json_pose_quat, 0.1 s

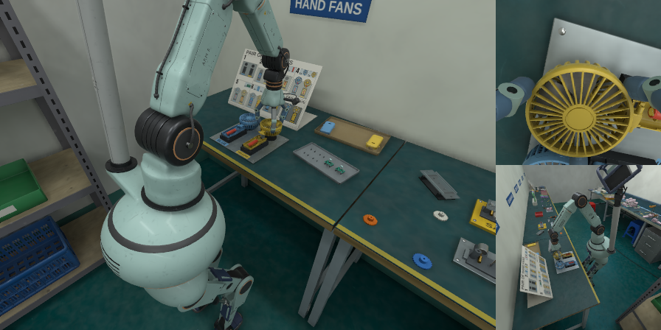R 437 63 76, 0 0 -100, -97 25 0, 83, tips 0 -48 146, 43 25 147, -44 25 147. Base. Camera -263 -483 572, 56 54 -63, 70 -72 0
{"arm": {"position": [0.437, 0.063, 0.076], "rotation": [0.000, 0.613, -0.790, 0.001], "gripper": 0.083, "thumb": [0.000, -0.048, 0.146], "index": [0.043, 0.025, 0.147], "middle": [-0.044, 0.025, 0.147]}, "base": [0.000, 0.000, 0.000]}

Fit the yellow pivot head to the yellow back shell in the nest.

{"arm": {"position": [0.438, 0.062, 0.068], "rotation": [0.000, 0.613, -0.790, 0.003], "gripper": 0.068, "thumb": [0.000, -0.038, 0.145], "index": [0.029, 0.017, 0.145], "middle": [-0.029, 0.017, 0.145]}}
